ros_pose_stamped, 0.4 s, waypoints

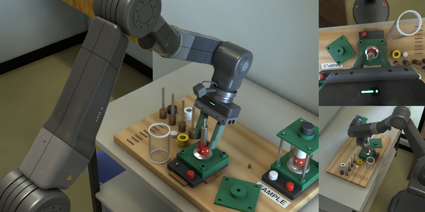R 553 -7 115, -37 0 -93, -1 100 0, 42. Base. Camera -182 -663 946, 53 60 -59, 75 -66 0
pose: {position: {x: 0.5533, y: -0.0068, z: 0.1148}, orientation: {x: 0.004, y: -0.982, z: -0.001, w: 0.190}}
gripper: {position: 0.0416}
base: {forward: 0.0000, left: 0.0000, turn_left: 0.000}

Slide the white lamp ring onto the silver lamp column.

pose: {position: {x: 0.5615, y: -0.0024, z: 0.1820}, orientation: {x: 0.004, y: -0.985, z: 0.000, w: 0.173}}
gripper: {position: 0.0457}
base: {forward: -0.0001, left: 0.0002, turn_left: 0.000}
